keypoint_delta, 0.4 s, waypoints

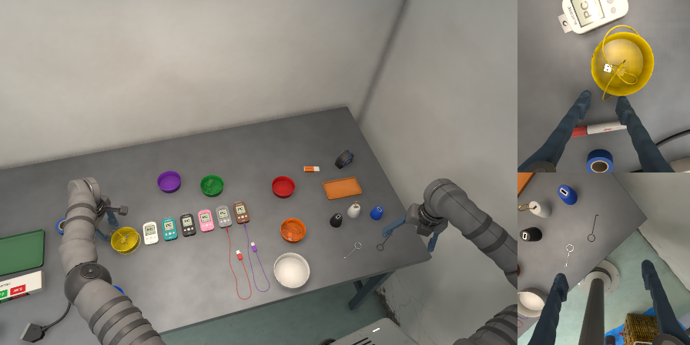R 502 1034 470, 0 100 0, 94 0 -33, 124. L -472 1194 557, 0 100 -1, -24 -1 -97, 44. Camera 1227, 3 83 56, 100 -4 0

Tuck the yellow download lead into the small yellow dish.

R500500499501501501501500501 L500512500511500542489500458
